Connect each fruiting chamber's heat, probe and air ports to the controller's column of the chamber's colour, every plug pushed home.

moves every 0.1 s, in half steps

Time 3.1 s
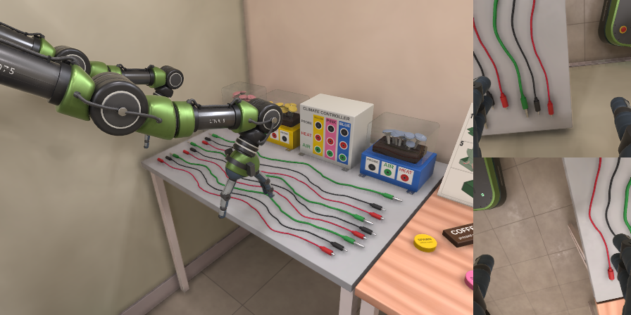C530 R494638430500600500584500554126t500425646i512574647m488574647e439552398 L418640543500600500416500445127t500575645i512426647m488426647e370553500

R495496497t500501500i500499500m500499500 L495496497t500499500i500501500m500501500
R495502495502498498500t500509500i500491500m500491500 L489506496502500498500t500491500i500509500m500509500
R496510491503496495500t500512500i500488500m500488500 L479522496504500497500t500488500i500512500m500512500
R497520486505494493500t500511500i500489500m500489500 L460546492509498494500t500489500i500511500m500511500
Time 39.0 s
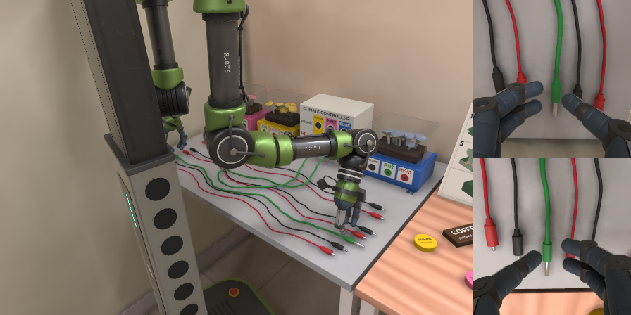C530 R561666429505600502562495578021t500480645i512519647m488519646e488588421 L420665569501600505421504438021t500519645i512482646m488482647e444585495

R499524486 L485526495
R499508494498504500500 L494510499
hold
hold
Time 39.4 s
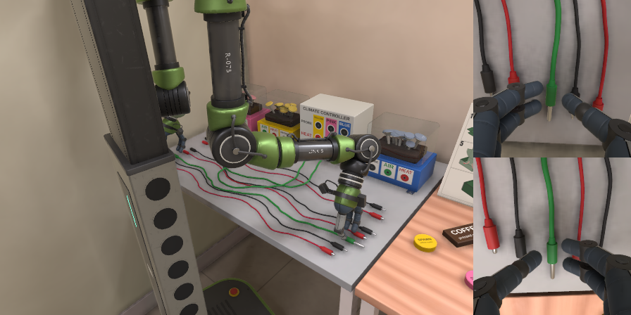C530 R562668428505600501565496576021t500480645i512519647m488519646e489588422 L419667569501600505423504436021t500519645i512482646m488482647e444586496

hold
R500500500
hold
L500500500
L500500502
hold
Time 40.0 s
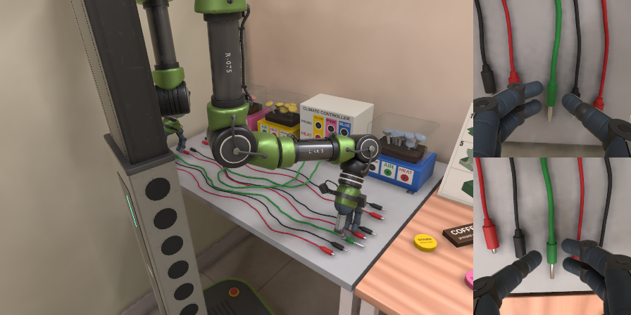C530 R562668428505600501565496576021t500480645i512519647m488519646e489588422 L419667569501600505423504436021t500519645i512482646m488482647e444586496

hold
hold
R500512500 L502514502500504500500
R500524498 L503526504500508500500
R500532498 L503534504
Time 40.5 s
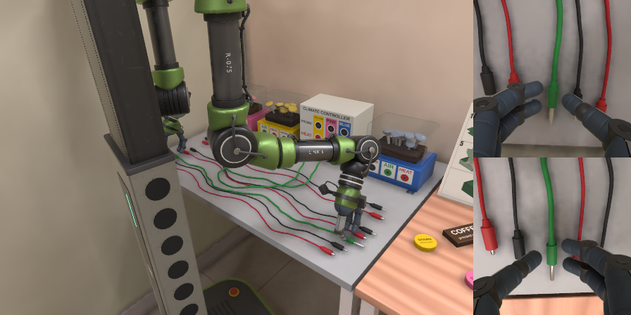C530 R562669428505600501564496576021t500480645i512519647m488519646e490588422 L420669569501600505422504437021t500519645i512482646m488482647e444586497

R500530498 L500530502500506500500
R500520500 L500522500
hold
Lt500500501
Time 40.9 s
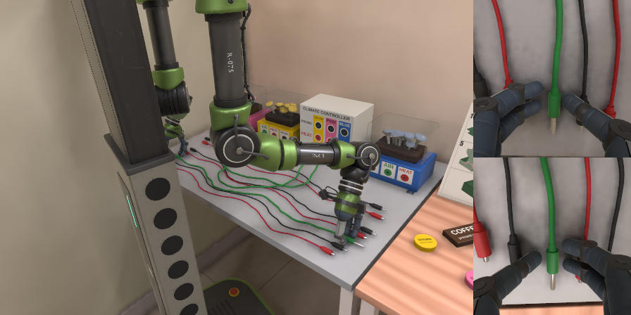C530 R562673428505600501565496576021t500480645i512519647m488518646e491588422 L420673570501600505421503439021t500519645i512482646m488482647e443586498

hold
Rt500500501 Lt500501501
hold
Rt500503501i500496500m500497501 Lt500497501i500504500m500504500
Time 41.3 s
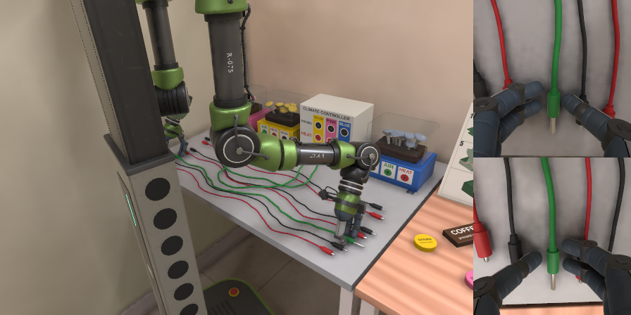C530 R562673428505600501565497576021t500481645i512519647m488518646e491588422 L420673570500600504420503439020t500518645i512482646m488482647e443586498

Rt500505500i500495500m500496500 Lt500496501i500505500m500505500
Rt500505500i500495500m500495500 Lm500505500
Rt500506500i500495500m500495500 Lt500495500i500505500m500505500
Rt500501500i500499500m500499500 Lt500496498i500502499m500502499
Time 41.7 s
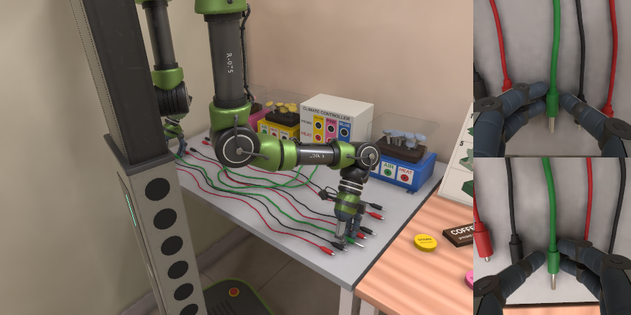C530 R562673427505600500565497576012t500484646i512514647m488514647e491588422 L419673569500600504420503439013t500516646i512487647m488487647e443586498

Rt500506497i500495498m500495498 Lt500489495i500507497m500507497
R500504502t500514494i500489496m500490496 Lt500482492i500513495m500513495
Rt500521490i500483493m500484493 Lt500479490i500516493m500516493
Rt500520490i500484493m500484493 Lm500516493
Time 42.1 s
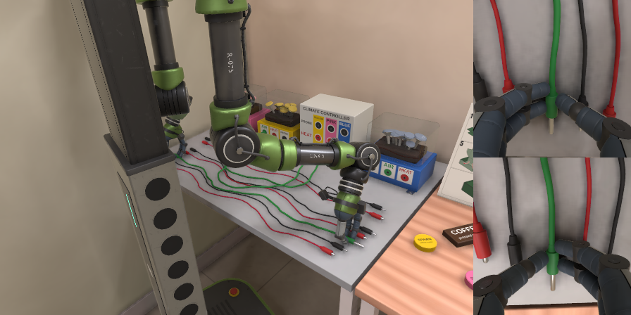C530 R562673428505600501564497576006t500488644i512511646m488512646e491588422 L420673570501600505420503439006t500512644i512489646m488488646e443586498

hold
hold
R500488500 L503482504
R500476502500498500500 L508462509500502500500
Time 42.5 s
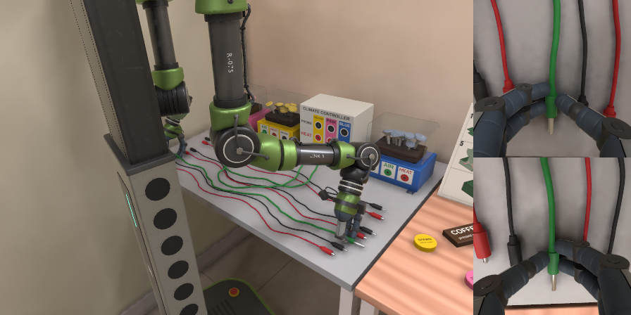C530 R562673428505600501565496576005t500489643i512511646m488512646e491588422 L420673570501600505420503439006t500511644i512489646m488488646e443586498

R505458507500494500500 L525436522500506498500
R511448514500486498500 L546422536500514498500
R521444522502478498500 L574424553501520496500
R527446531502470498500 L598438564501526494500
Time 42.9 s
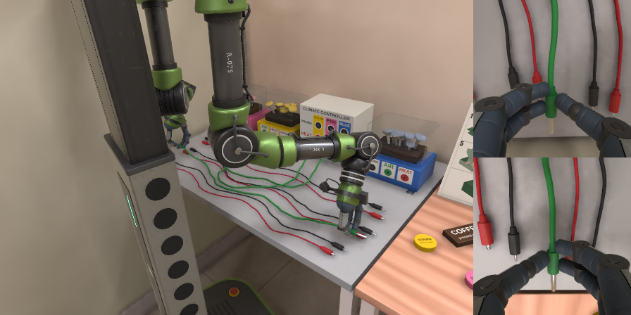C530 R564666430505600501560496580005t500489643i512511646m488512646e490588422 L426662575501600505417504444006t500511644i512489646m488488646e441586498

R534454538504464499500 L619456564500530492500
R537460544502460500500 L633470555500532492500
R540470545502460502500 L642480537502536491500
R537476544502460502500 L648486516502538489500
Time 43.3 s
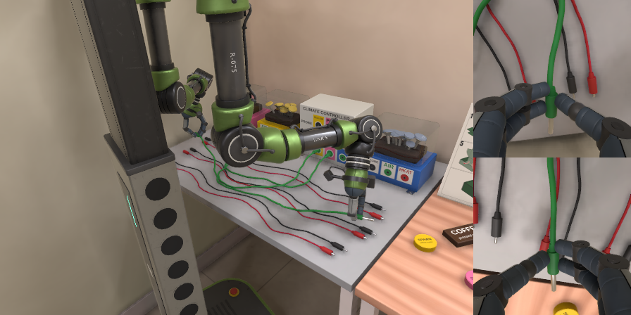C530 R569659436505600503542495591005t500489643i512511646m488512646e493588422 L446656584506600505409507459006t500511644i512489646m488488646e437588506

R537482544504460501500 L647490489502540489500
R535486542504460499500 L647492469502540487500
R532488540504460499500 L641496450502542487500
R532490540504460499500 L636498436502542487500
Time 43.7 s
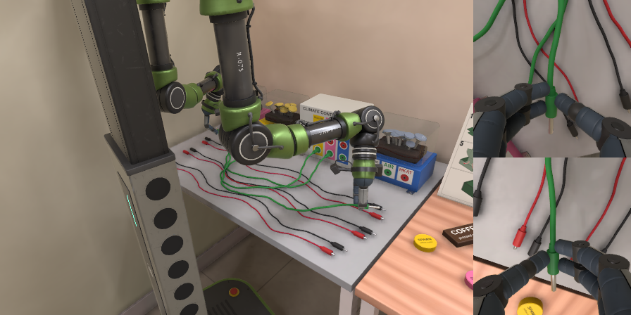C530 R575657443504600506521493597005t500489643i512511646m488512646e498589424 L470655581512599504403512480006t500511644i512489646m488488646e435588510

R532492540504460499500 L632498427502544487500
R532492540504460499500 L629498421500544488500
R532494540504460497500 L628498418500544490500
R530494539504460497500 L626500414498544490500
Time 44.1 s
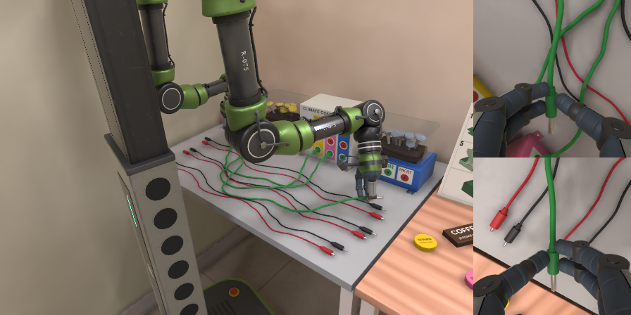C530 R581655450502600509499491600005t500489643i512511646m488512646e502588426 L491654570517598501402517504006t500511644i512489646m488488646e433588512

R530496539504460499500 L625500412498544490500
R530496539504460499500 L623500410498544490500
R532498540504460499500 L623498408498544490500
R532498540504460499500 L621498409498542490500
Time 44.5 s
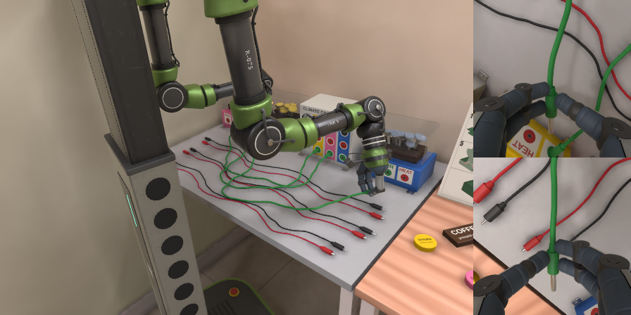C530 R586655456500599511477490597005t500489643i512511646m488512646e505588428 L511654556521598497406521527006t500511644i512489646m488488646e437588517

R533498542504460497500 L620498407498542490500
R533498542504460499500 L620500407500542492500
R533500544504460497500 L620500407500540492500
R534502546504460499500 L621500409500540490500
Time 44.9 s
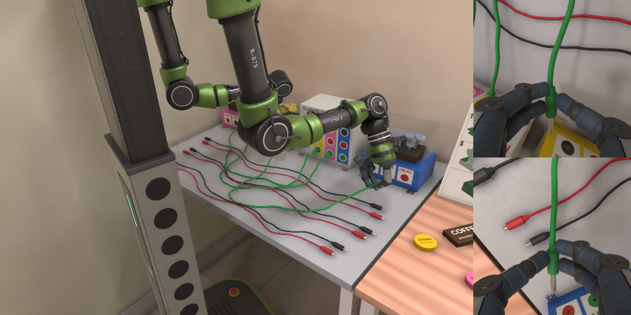C530 R591655463498599512457488589005t500489643i512511646m488512646e509588431 L531654541524597492416525548006t500511644i512489646m488488646e448588520

R534504548504460499500 L621500409498538490500
R536506550504460499500 L621502409498536492500
R537510554504460497500 L621508409500534492500
R536516556504460497500 L619514409500530492500
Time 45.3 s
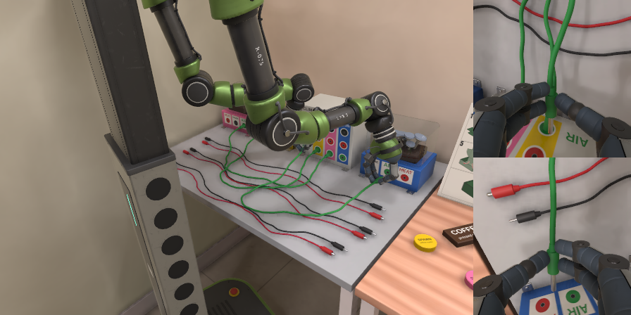C530 R597656471496599513438487577005t500489643i512511646m488512646e515586434 L550655527526596486428528563006t500511644i512489646m488488646e463586519

R530526557504466499500 L614526416500528492500
R523534555502472500500 L604536426499524494500
R517536544502482500500 L584542449499516496500
R513532534 L562544472
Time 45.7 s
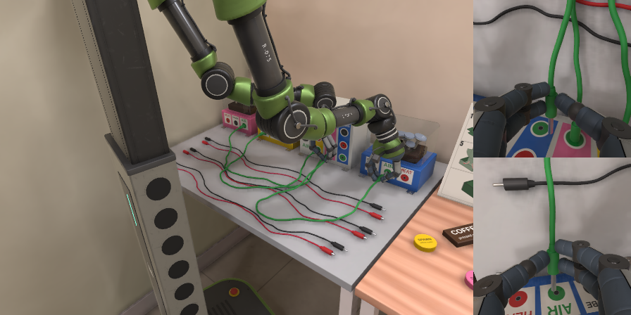C530 R602661480493599514426486566005t500489643i512511646m488512646e521584439 L568660515526595483438530573006t500511644i512489646m488488646e480580516

R506522519 L535532489500504498500
L516516497
hold
hold
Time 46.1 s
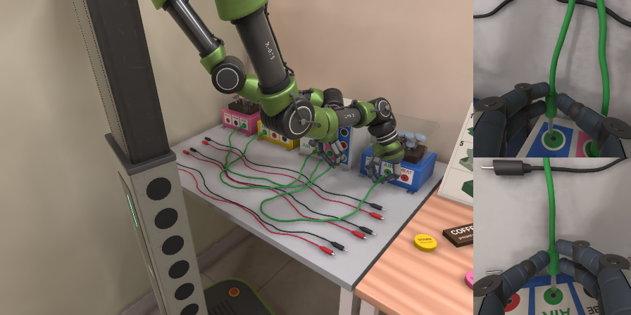C530 R603664482493599514425486564005t500489643i512511646m488512646e523583440 L573664513527595482440531574006t500511644i512489646m488488646e487576515

R498498500
hold
hold
hold
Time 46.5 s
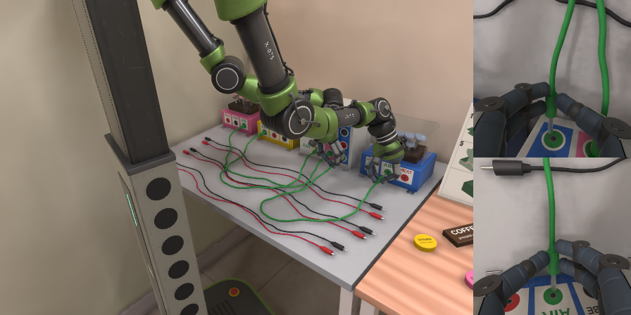C530 R603664482493599514425486564005t500489643i512511646m488512646e523583441 L572664513527595482440531574006t500511644i512489646m488488646e487576515

L496498501
R496498503
hold
hold
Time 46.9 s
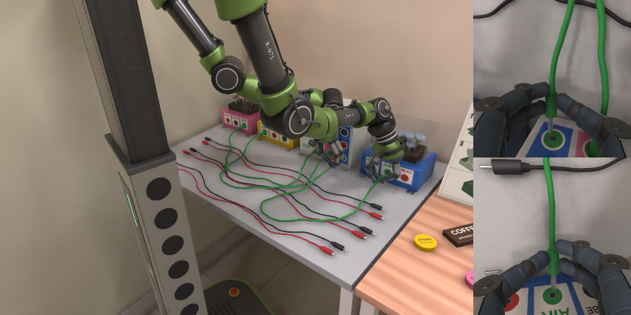C530 R603664483493599514425486564005t500489643i512511646m488512646e523583441 L572664513527595482440531574006t500511644i512489646m488488646e487577515

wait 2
R502498502 L501500506500498500500
R505498503498502500500 L504502509498496500500
R509498506 L507502513
R510498510 L509502515
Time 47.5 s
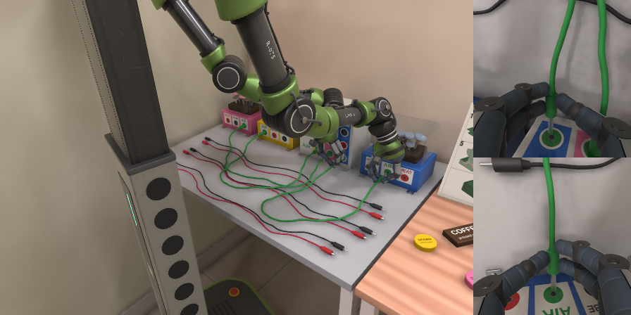C530 R604664483493599514425486565005t500489643i512511646m488512646e525583442 L573665514527595482439531573006t500511644i512489646m488488646e488576516

R513498514 L511498516
R513498516 L514496518
R516494519 L514494518
R516494517 L514494520
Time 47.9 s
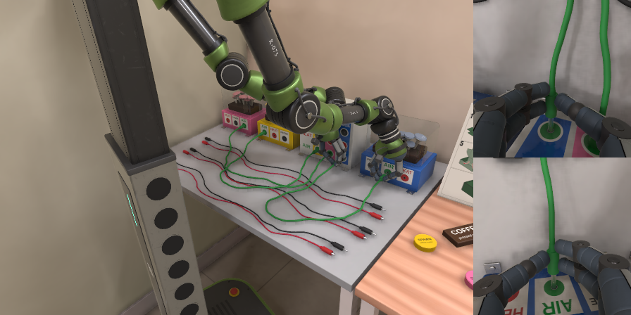C530 R606665485493599513426486565005t500489643i512511646m488512646e528581444 L575665516527595482439531572006t500511644i512489646m488488646e491574517

R516494517 L514494518
R513494516 L511494516
R513494516502500498500 L513494516502500500500
R513496516 L513496516
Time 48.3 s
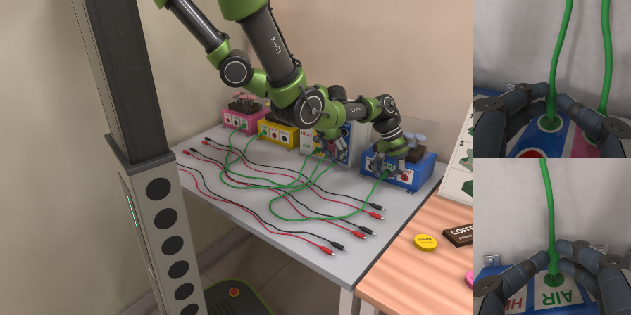C530 R608664487493599513425486565005t500489643i512511646m488512646e531580446 L577664519526595482439531573006t500511644i512489645m488488646e493572518

R514496518 L515496515
R516496519 L518496517
R521494522 L520496520
R523496524 L521496522
